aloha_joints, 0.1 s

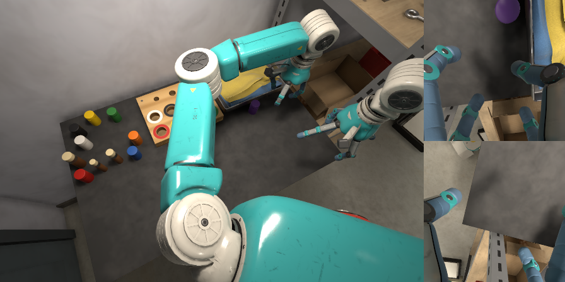R joints 137 26 -115 101 138 -54 55, 370 1 171, 1 0 -100, 95 30 1, 92, tips 0 -53 123, 96 0 108, 0 52 123, -96 0 109. L joints 80 37 -58 81 -97 100 136, 525 143 121, 0 -1 -100, 21 98 -1, 47, tips 0 33 123, 54 0 124, 0 -27 126, -54 0 124. Torso joints 398. Base. Camera 53 261 642, 40 9 -91, 30 -95 4
[1.398, 0.653, -1.019, 1.419, -1.691, 1.741, 2.371, 0.37, 0.000, 0.033, 0.123, 0.054, 0.000, 0.124, 0.000, -0.027, 0.126, -0.054, 0.000, 0.124, 2.394, 0.454, -2.011, 1.763, 2.413, -0.940, 0.956, 0.73, 0.000, -0.053, 0.123, 0.096, 0.000, 0.108, 0.000, 0.052, 0.123, -0.096, 0.000, 0.109, 0.398, 0.000, 0.000, 0.000]

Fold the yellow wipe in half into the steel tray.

[1.398, 0.653, -1.019, 1.419, -1.691, 1.741, 2.371, 0.33, 0.000, 0.033, 0.123, 0.062, 0.000, 0.123, 0.000, -0.022, 0.125, -0.062, 0.000, 0.123, 2.394, 0.455, -2.011, 1.764, 2.413, -0.940, 0.956, 0.73, 0.000, -0.053, 0.123, 0.096, 0.000, 0.109, 0.000, 0.053, 0.123, -0.097, 0.000, 0.108, 0.398, 0.000, 0.000, 0.001]
